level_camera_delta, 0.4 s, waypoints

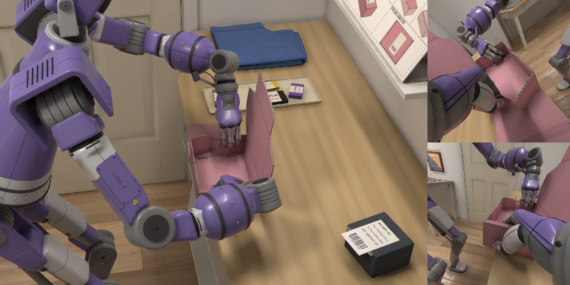R 2 1246 1338, -49 87 10, -10 -16 98, 3, tips 15 41 123, 21 59 124, 3 59 124, -13 58 122. L 34 1218 1574, 0 100 0, -16 0 99, 0, tips 15 -43 122, 17 -55 124, 4 -56 124, -13 -56 122. Base. Camera 2023, 0 61 79, 100 0 0

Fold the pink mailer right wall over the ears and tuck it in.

R495508499497499506497t505534480i499482492m501490495r501494498 L499502501500499497500t505470482i503519491m500509495r501507497 B500500500
